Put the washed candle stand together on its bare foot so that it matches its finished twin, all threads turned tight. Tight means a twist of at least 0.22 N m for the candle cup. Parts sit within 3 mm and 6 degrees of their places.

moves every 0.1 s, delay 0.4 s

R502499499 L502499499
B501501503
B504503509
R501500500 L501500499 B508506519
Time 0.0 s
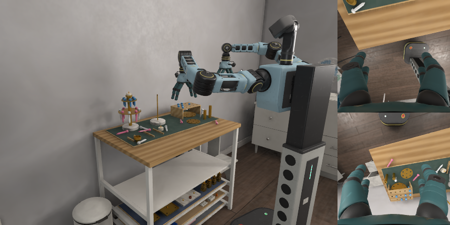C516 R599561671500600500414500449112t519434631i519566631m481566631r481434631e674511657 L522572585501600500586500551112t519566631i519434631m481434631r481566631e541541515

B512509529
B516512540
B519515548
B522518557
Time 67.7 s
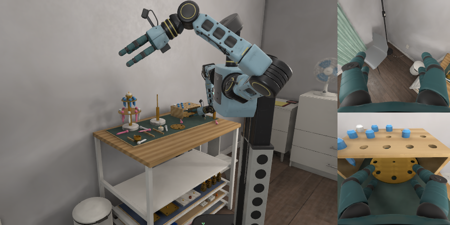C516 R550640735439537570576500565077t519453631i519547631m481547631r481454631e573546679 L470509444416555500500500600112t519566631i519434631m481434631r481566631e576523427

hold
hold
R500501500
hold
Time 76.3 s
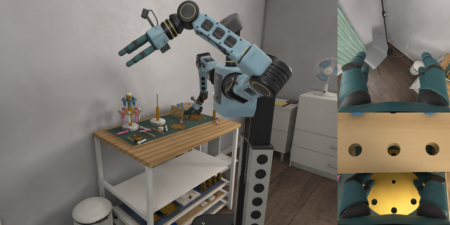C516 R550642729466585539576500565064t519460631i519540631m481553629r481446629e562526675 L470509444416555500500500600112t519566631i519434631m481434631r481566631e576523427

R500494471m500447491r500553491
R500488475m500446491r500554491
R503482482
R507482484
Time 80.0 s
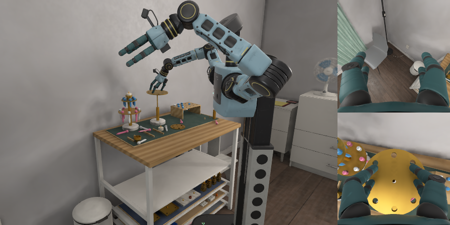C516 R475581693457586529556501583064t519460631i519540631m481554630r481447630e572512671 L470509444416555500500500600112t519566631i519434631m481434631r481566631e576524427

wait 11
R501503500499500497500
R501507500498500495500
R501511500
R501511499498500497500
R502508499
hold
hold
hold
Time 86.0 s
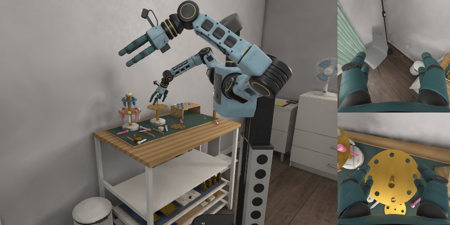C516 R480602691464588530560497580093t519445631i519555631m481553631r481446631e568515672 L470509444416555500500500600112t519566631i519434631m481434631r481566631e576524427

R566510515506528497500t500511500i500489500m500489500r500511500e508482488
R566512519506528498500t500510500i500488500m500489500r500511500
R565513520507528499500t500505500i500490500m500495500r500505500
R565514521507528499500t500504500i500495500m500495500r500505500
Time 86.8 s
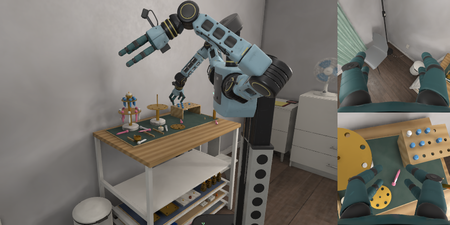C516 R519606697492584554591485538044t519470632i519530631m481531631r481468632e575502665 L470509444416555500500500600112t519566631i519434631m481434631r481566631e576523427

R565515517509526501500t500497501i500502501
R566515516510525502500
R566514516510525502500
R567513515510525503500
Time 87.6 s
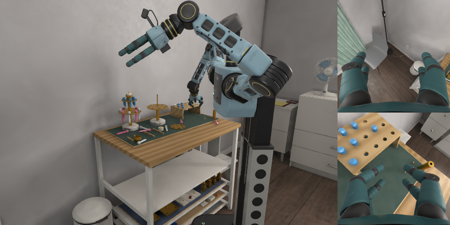C516 R559615709522574564597487481040t519472631i519528631m481528631r481472631e579505667 L470509444416555500500500600112t519566631i519434631m481434631r481566631e576523427

R551508509509517503500
R539506506507513502500
R527504504505509501500
R515502502
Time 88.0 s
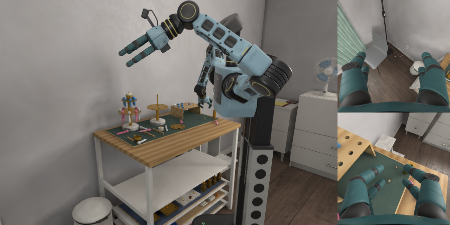C516 R579618713535568564590494457040t519472631i519528631m481528631r481472631e581508668 L471509444416555500500500600112t519566631i519434631m481434631r481566631e576523427

hold
hold
hold
hold
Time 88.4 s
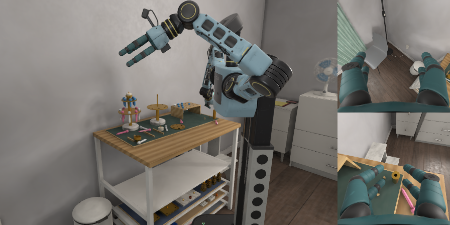C516 R591620715542564564583500445040t519472631i519528631m481528631r481472631e582510669 L471509444416555500500500600112t519566631i519434631m481434631r481566631e576523427

hold
R502507504
R504514508
R506520511
R506520510
R504515507
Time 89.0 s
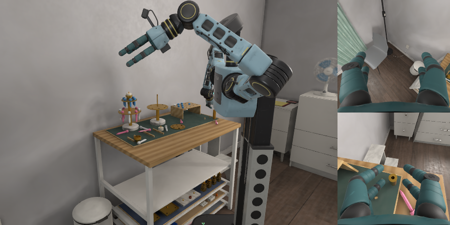C516 R592620715543564564583500444040t519472631i519528631m481528631r481472631e581511670 L471509444416555500500500600112t519566631i519434631m481434631r481566631e576523427

hold
hold
hold
hold
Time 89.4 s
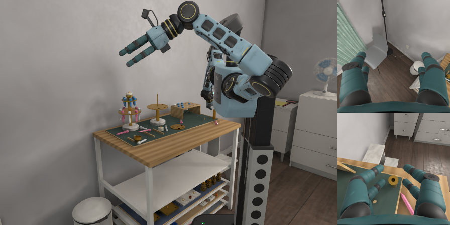C516 R594626718543564564583500444040t519472631i519528631m481528631r481472631e581516673 L471509444416555500500500600112t519566631i519434631m481434631r481566631e576523427

Rt500512500i500488500m500488500r500512500
hold
Rt500511500i500488500m500488500r500512500
Rt500506498i500490497m500490497r500509497
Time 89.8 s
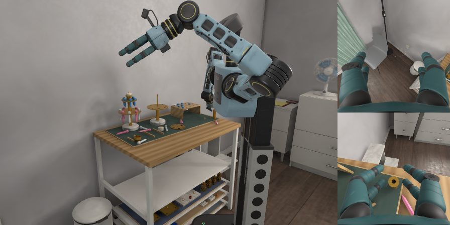C516 R594627719543564564583500444040t519472631i519528631m481528631r481472631e581517673 L471509444416555500500500600112t519566631i519434631m481434631r481566631e576523427

Rt500512495i500480491m500479491r500520492
Rt500516492i500476487m500472486r500526487
Rt500511495i500483492m500476489r500523490
Rt500504498i500494497m500479490r500520491
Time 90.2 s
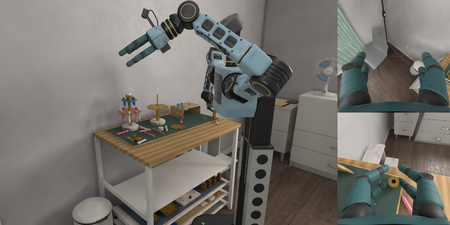C516 R594627719543564564583500444015t519484631i519516631m481518632r481482631e581517673 L471509444416555500500500600112t519566631i519434631m481434631r481566631e576523427

Rt500497501i500503501m500488495r500511496
Rt500492503i500511504m500497499r500502499
hold
Rt500496501i500506502m500493497r500506498
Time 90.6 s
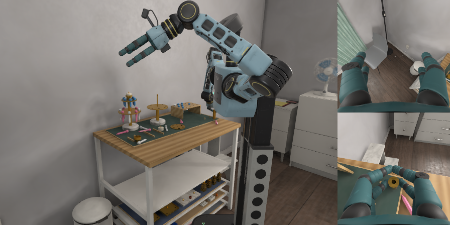C516 R594627719543564564583500444000t519492627i519504626m481517631r481483630e581517673 L471509444416555500500500600112t519566631i519434631m481434631r481566631e576523427

Rt500505498i500494497m500485494r500514495
R499495500t500512495i500482492m500477489r500523490
R497488500t500515493i500478489m500472486r500528486
R485478499499497500500t500510496i500485492m500473487r500527487
R466469497498493499500t500502499i500497498m500481492r500518492
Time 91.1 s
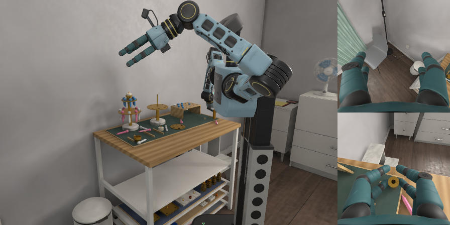C516 R594627719543564564583500444011t519485630i519513629m481517631r481482631e581517673 L471509444416555500500500600112t519566631i519434631m481434631r481566631e576523427

R446463495498488498500t500495502i500506503m500491497r500508497
R430461494498484497500t500491503i500512504m500497499r500503499e494473485
R422461492498481497500r500503499
R417462491498480497500t500500501i500501500m500489496r500510497
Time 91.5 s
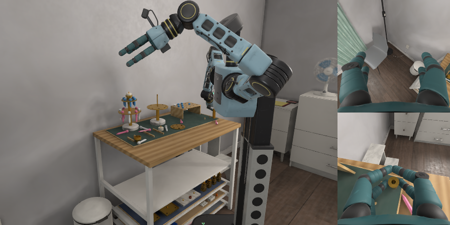C516 R590622718542564564584500446000t519492627i519503625m481516630r481483630e581513671 L471509444416555500500500600112t519566631i519434631m481434631r481566631e576523427

R416462489498479498500t500509496i500488494m500480491r500519492
R416462487499479498500t500517492i500477488m500471485r500529486
R417461485500479498500
R418460484500478499500t500505498i500492496m500477489r500523489
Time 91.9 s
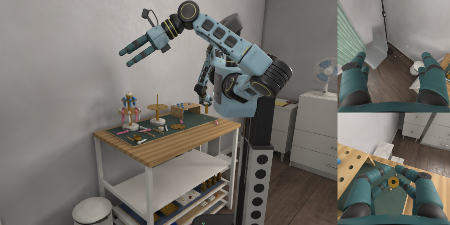C516 R568610716532565569592496461012t519484630i519513629m481517631r481482630e579505666 L470509444416555500500500600112t519566631i519434631m481434631r481566631e576523427

R418459482500478500500t500498501i500501501m500486495r500514495
R419458481500478500500t500492504i500511505m500496499r500504499e491495497
R420457479500477501500t500491503i500512504m500497499r500502499
R421457478501477501500t500496502i500507503m500493498r500506498
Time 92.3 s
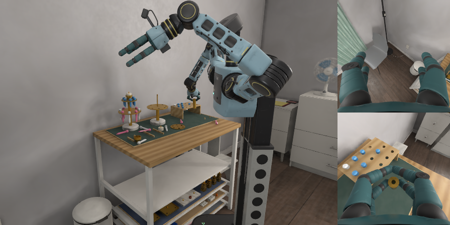C516 R544600713520565573598493480000t519492627i519503625m481516630r481484630e577502664 L470509444416555500500500600112t519566631i519434631m481434631r481566631e576523427

R421456476501477502500t500505498i500494497m500484494r500515494
R422457475501477503500t500513495i500482492m500476489r500524490
R424458474500477504500t500514493i500480489m500473486r500527487e484502500
R426461474499477505500t500508496i500488494m500475488r500525489e483502500
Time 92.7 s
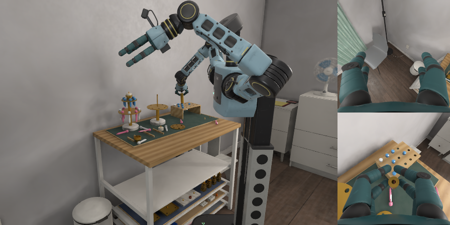C516 R519588707503565576600493503011t519485630i519512628m481517631r481482631e575501664 L470509444416555500500500600112t519566631i519434631m481434631r481566631e576523427

R436467476499480506500t500501500i500499500m500483493r500516494
R450475481499484505500t500494503i500509504m500493498r500506498
R467484487499489504500t500491503i500512504m500497499r500502499
R482491493t500493502r500503499
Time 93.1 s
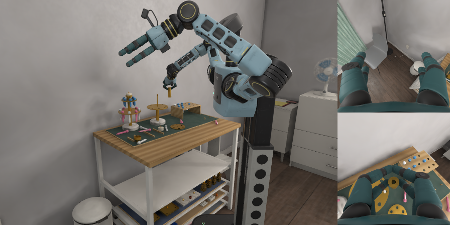C516 R494575700483565574596495526000t519492627i519503625m481516631r481484630e569502664 L470509444416555500500500600112t519566631i519434631m481434631r481566631e576524427

Rt500500499i500501500m500490496r500510497
Rt500508497i500489496m500483493r500518493
Rt500515494i500479490m500474487r500526488
Rt500514494i500479489m500472485r500528485
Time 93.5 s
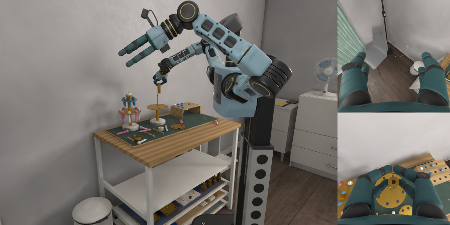C516 R478567694469564570591499541009t519486630i519511628m481517631r481482631e566502664 L470509444416555500500500600112t519566631i519434631m481434631r481566631e576524427

Rt500508496i500488493m500474486r500526487
Rt500501499i500497498m500482492r500518492
Rt500494502i500507503m500492497r500508497
R503499500t500491503i500512504m500497499r500502499
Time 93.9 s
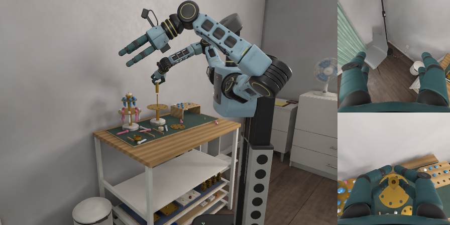C516 R477567693467564569590500543000t519492627i519504625m481516631r481484631e566503664 L470509444416555500500500600112t519566631i519434631m481434631r481566631e576524427

hold
Rt500501500i500499500m500489496r500511496
Rt500510496i500486494m500479491r500521491
Rt500518492i500474486m500469483r500531484
